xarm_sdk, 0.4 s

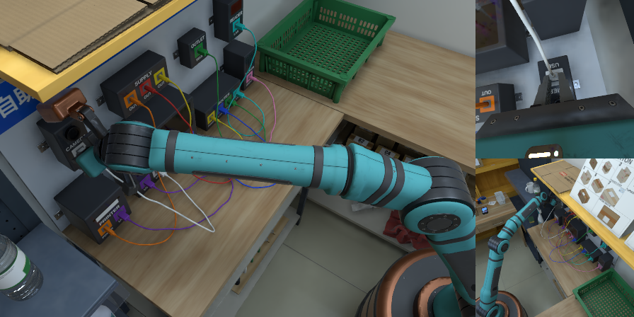R 1072 272 271, 79 -13 -60, 16 99 -1, 16. Camera 551 615 906, 26 -57 -78, -91 -42 0
arm.set_servo_cartesian([1072.0, 271.6, 270.7, -179.5, 53.2, 171.0])
arm.set_gripper_position(122)

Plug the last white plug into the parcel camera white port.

arm.set_servo_cartesian([1072.8, 271.5, 269.1, -179.8, 53.8, 170.8])
arm.set_gripper_position(0)
